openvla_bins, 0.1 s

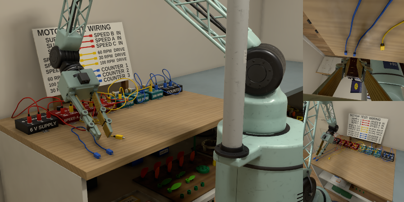R -164 97 1213, 47 76 -45, 80 -15 58, 30. Camera 489, -2 -96 -27

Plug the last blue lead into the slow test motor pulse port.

129 131 128 125 128 123 43
